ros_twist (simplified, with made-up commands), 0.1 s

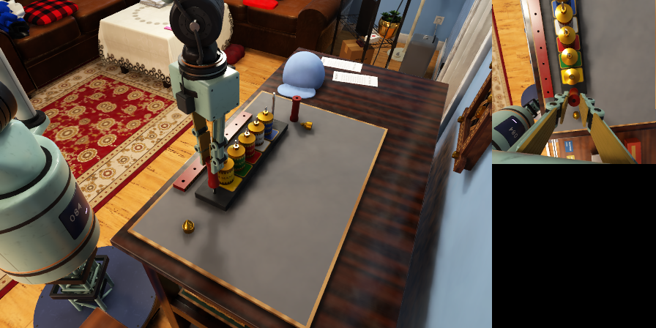R 542 -5 162, -1 0 -100, 72 -70 0, 28. Camera 622 -562 707, 0 70 -71, 100 0 0

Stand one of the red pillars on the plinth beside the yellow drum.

twist: {linear: {x: 0.003, y: 0.000, z: -0.089}, angular: {x: 0.00, y: 0.00, z: 0.00}}
gripper: {position: 0.022}
